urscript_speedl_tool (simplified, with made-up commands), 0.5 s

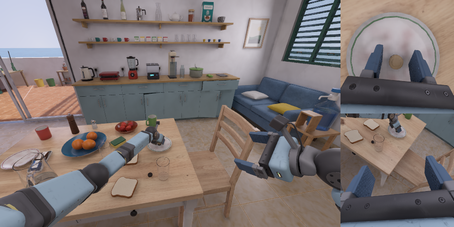R 229 275 309, -53 40 75, 63 -40 66, 94. L -78 623 802, 24 80 55, 92 0 -39, 50. Camera 663, 0 45 89, 100 0 0

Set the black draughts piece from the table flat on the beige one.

right: speedl(in_tool([0.000, 0.000, 0.000, 0.00, 0.00, 0.00]), a=5)
right: rq_move(0)
left: speedl(in_tool([0.007, 0.007, -0.099, -0.13, -0.03, 0.19]), a=5)
left: rq_move(120)
